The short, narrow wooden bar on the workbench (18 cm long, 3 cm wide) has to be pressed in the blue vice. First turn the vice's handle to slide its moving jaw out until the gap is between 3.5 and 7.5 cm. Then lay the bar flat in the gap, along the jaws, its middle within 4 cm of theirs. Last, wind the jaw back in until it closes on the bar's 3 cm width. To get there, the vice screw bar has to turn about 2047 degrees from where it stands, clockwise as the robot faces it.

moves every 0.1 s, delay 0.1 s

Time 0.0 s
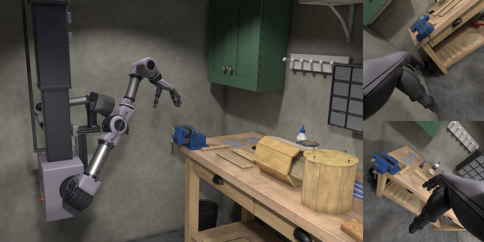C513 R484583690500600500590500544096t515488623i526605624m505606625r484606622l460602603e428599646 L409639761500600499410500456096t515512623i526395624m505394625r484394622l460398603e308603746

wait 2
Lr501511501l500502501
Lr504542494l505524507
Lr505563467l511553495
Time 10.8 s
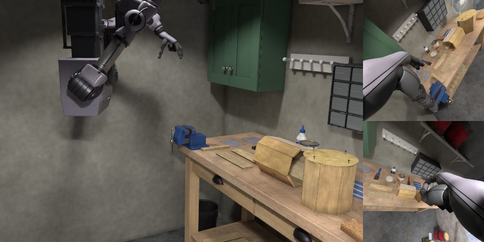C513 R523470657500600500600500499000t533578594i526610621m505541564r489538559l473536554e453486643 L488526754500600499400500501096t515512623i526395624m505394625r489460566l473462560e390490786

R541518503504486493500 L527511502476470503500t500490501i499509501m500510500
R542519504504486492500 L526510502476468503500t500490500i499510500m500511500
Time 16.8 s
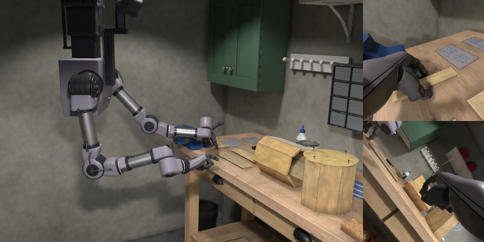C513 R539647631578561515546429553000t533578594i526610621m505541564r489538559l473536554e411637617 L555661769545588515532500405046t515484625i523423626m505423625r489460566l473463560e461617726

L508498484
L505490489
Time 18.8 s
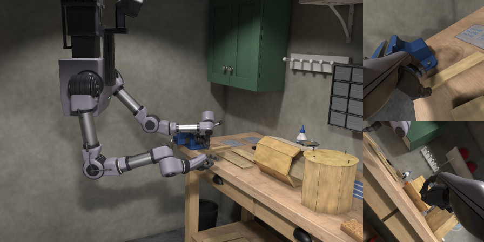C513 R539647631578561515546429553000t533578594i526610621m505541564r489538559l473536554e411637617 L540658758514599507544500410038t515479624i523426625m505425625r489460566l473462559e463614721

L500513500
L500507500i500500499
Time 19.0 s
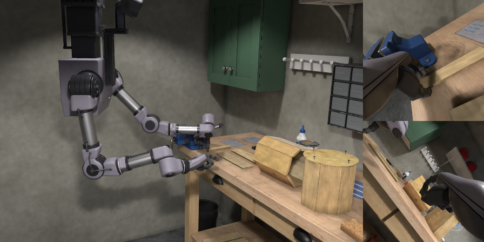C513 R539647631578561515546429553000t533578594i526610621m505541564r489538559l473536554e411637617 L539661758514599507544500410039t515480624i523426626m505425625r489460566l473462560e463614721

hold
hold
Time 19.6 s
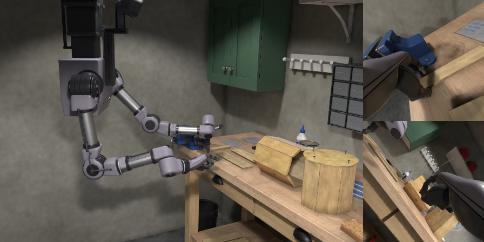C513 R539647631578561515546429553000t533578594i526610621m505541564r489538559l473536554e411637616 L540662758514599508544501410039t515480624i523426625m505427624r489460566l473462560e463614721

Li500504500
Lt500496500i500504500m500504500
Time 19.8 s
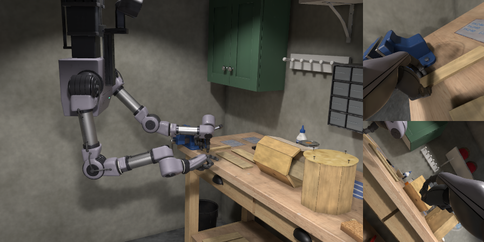C513 R539647631578561515546429553000t533578594i526610621m505541564r489538559l473536554e411637616 L540662758514599508544501410033t515477624i523429625m505428625r489460566l473462560e464614721

hold
Lt500496500i500504500
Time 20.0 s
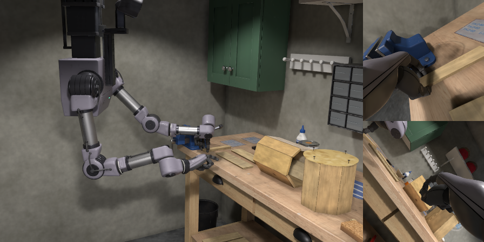C513 R539647631578561515546429553000t533578594i526610621m505541564r489538559l473536554e411637617 L540662758514599508544501410030t515475624i522431625m505429625r489460566l473462560e464614721

Lt500502500i500499500m500504501
Lt500502500
Lm500504501
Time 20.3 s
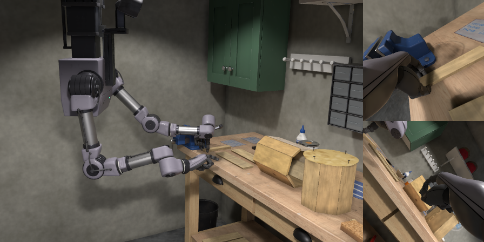C513 R539647631578561515546429553000t533578594i526610621m505541564r489538559l473536554e411637616 L540662758514599507544500410028t515475624i522432625m505431625r489460566l473462560e464614721

L499504498m500504500
Lm500505500
hold
Lt500498500m500500501
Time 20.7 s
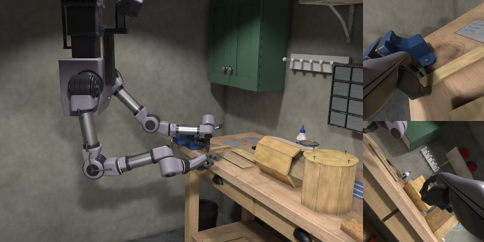C513 R539647631578561515546429553000t533578594i526610621m505541564r489538559l473536554e411637617 L540662758514599508544501410030t515477624i522431625m505433625r489460566l473462560e463614721

Lt501482496i499507499m500506498r500500498l500500499
L500503497t503468489i499515496m500513495r500500497l500500497
L500494497t504460482i498519493m500520491r500500497
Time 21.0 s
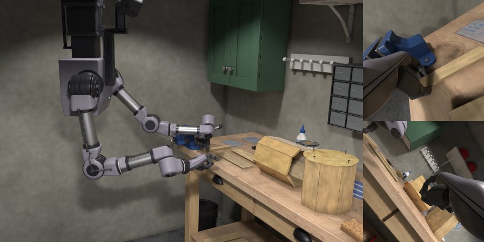C513 R539647631578561515546429553000t533578594i526610621m505541564r489538559l473536554e411637617 L540662758514599508544500410027t515474624i522432625m505433625r489460566l473462559e463614721

L502483495t504463483r500500497l500500497
L506465493500505499500t504465485r500500497l500500498
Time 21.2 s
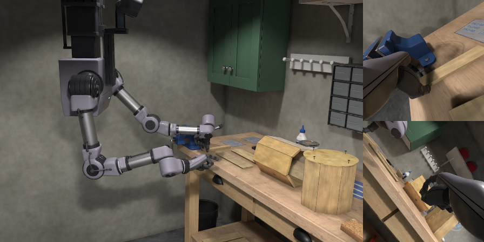C513 R539647631578561515546429553000t533578594i526610621m505541564r489538559l473536554e411638617 L540661758514599507544500410024t515472624i522433625m505433625r489460564l473462557e464614721

L509451492500510499500t504473490i499514496m500517494r500500497l500500498
L508445491501515498500t504474490m500516494r500500497l500500498
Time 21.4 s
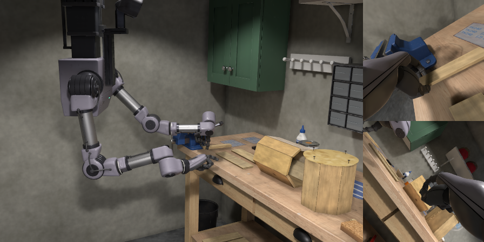C513 R539647631578561515546429553000t533578594i526610621m505541564r489538559l473536554e411638616 L541655756515599507542500409023t514472624i522433625m505433625r489460562l473462556e464614720

L507446492501517498500t504469488i499516495m500518493r500499497l500499498
L506447493501519497500t504465485i499518494m500519492l500499498
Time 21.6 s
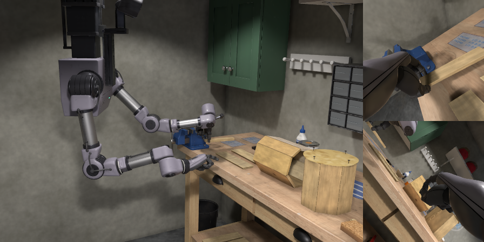C513 R539647631578561515546429553000t533578594i526610621m505541564r489538559l473536554e411637616 L543643754516598505532500405024t515472624i522433625m505434625r489460560l473462555e464613718

L505452495501518497500t505462482i498520493m500521490r500499498l500499498
L503472498500511499500r500499498l500499498
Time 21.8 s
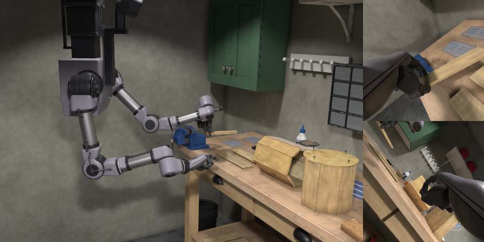C513 R539647631578561515546429553000t533578594i526610621m505541564r489538559l473536554e411637616 L544632753519598503519500402024t515472624i522433625m505434625r488459558l473462553e464613717

L501490499
L500499500500500500500t504465485i499518494m500519492r500499499l500499499
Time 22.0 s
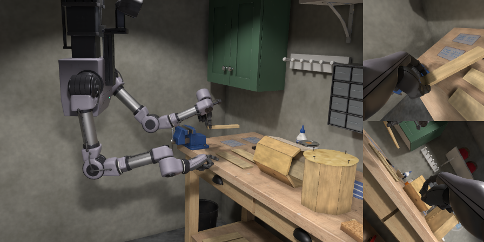C513 R539647631578561515546429553000t533578594i526610621m505541564r489538559l473536554e411637616 L545625752520598502509500400023t515472624i522433625m505434625r488458557l473461552e465613717

Lt503472490i499514496m500516494r500499499l500499499
Lt503473490
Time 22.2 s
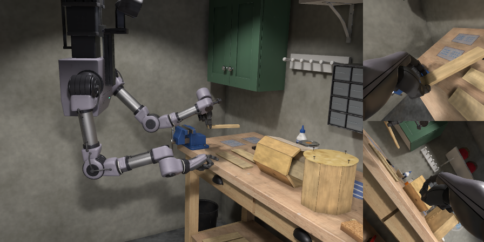C513 R539647631578561515546429553000t533578594i526610621m505541564r489538559l473536554e411637616 L545624752520598502509500400023t515472624i522433625m505434625r488458556l472460551e465612717

hold
B498502501
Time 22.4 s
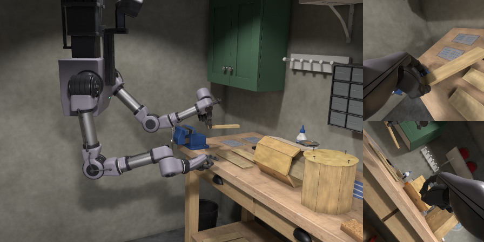C513 R539647631578561515546429553000t533578594i526610621m505541564r489538559l473536554e411637616 L545624752520598502509500400024t515472624i522433625m505434625r488457556l472460551e465612717

B493507505
B486515510
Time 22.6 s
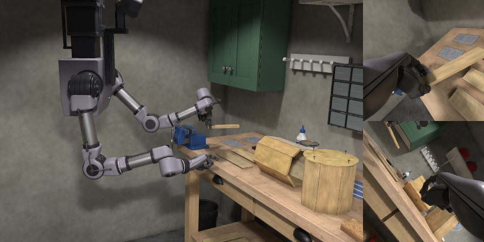C513 R539647632578561515546429553000t533578594i526610621m505541564r489538559l473536554e411637617 L545624752520598502510500400024t515472624i522433625m505434625r488457556l472460551e464612717

B479523516
B472530520
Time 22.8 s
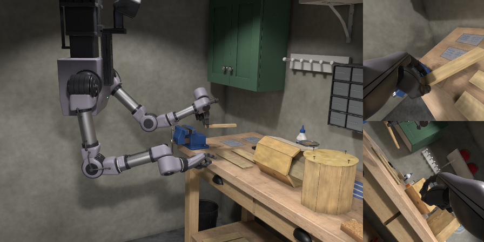C513 R536647638577561517545429554000t533578594i526610621m505541564r489538559l473536554e409637620 L540624759520598502511500401024t515472624i522433625m505434625r488457556l472460551e461612720

B466536524
B461541528
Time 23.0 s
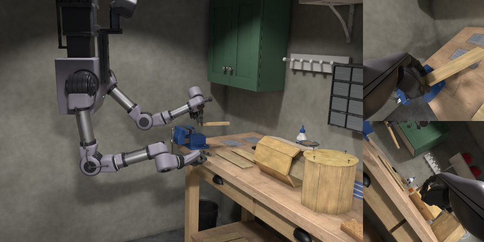C513 R531647649577561519543429555000t533578594i526610621m505541564r489538559l473536554e405637626 L531624770520598503514500401024t515472624i522433625m505434625r488457556l472460551e454612729

B456546531
B453549533
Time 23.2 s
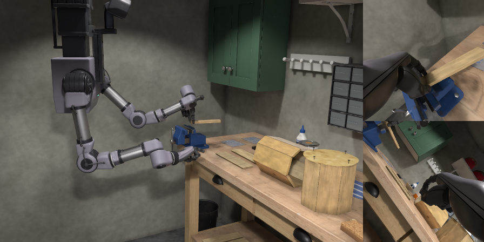C513 R524647665576561523541429557000t533578594i526610621m505541564r489538559l473536554e399637635 L518624785520598504519500402024t515472624i522433625m505434625r488457556l472460551e444612739

B453550534
B452550534
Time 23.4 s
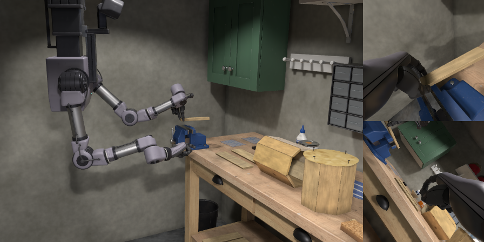C513 R513647682574561526538429559000t533578594i526610621m505541564r489538559l473536554e391637646 L502624802520598505524500403024t515472624i522433625m505434625r488457556l472460551e431612752

B453549534
B455547532
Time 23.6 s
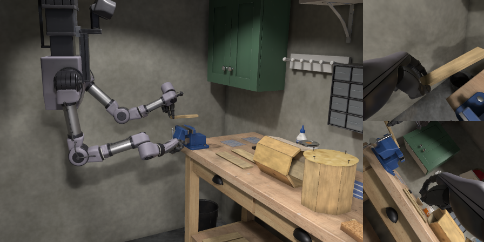C513 R503647698573561530535429561000t533578594i526610621m505541564r489538559l473536554e383637657 L485624818520598505528500404024t515472624i522433625m505434625r488457556l472460551e417613765

B459543530
B464538526
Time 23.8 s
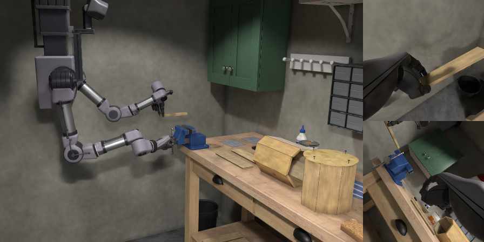C513 R492647714572561533532429562000t533578594i526610621m505541564r489538559l473536554e374637667 L468625833519598506533500406024t515472624i522433625m505434625r488457556l472460551e402612776

B469532522
B476526517
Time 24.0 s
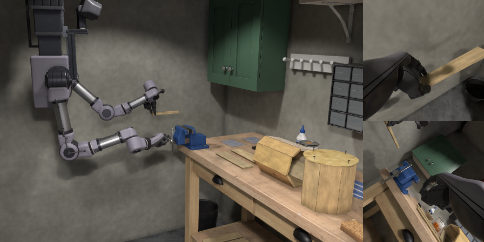C513 R483647725570561536530429563000t533578594i526610621m505541564r489538559l473536554e366637675 L455625843519598507536500407024t515472624i522433625m505434625r488457556l472460551e390613785

B482520513
L501500500501500500500 B490511507
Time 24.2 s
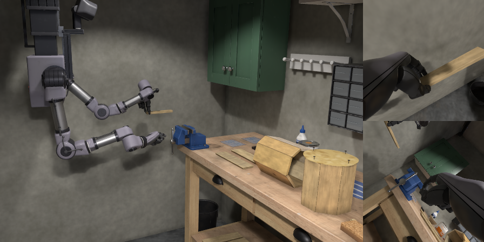C513 R476647733569561538528429564000t533578594i526610621m505541564r489538559l473536554e360637680 L446625850519598508539500408024t515472624i522433625m505434625r488457556l472460551e382613791

hold
hold
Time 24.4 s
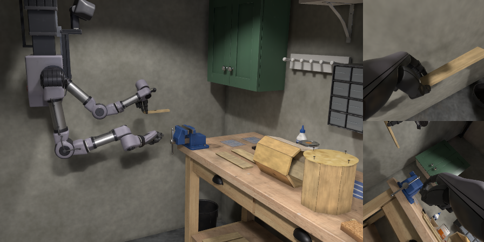C513 R474647736569561538528429564000t533578594i526610621m505541564r489538559l473536554e358637682 L443625852519598508539500408024t515472624i522433625m505434625r488457556l472460551e378613793

hold
hold
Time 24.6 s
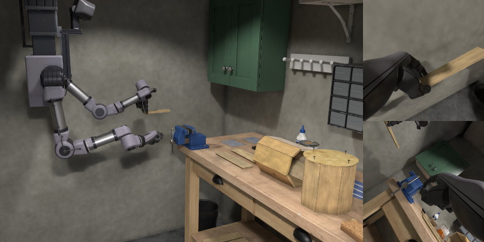C513 R475647735569561538528429564000t533578594i526610621m505541564r489538559l473536554e358637682 L444625851519598508539500408024t515472624i522433625m505434625r488457556l472460551e377613793

hold
hold
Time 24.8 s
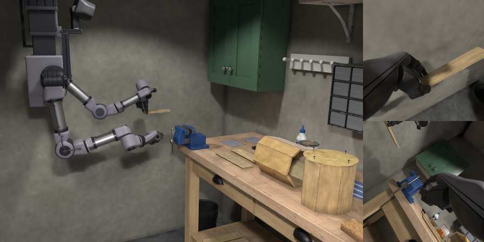C513 R475647735569561538528429564000t533578594i526610621m505541564r489538559l473536554e358637682 L443625852519598508539500408024t515472624i522433625m505434625r488457556l472460551e378613793

hold
R504517506
R508534513501501499500
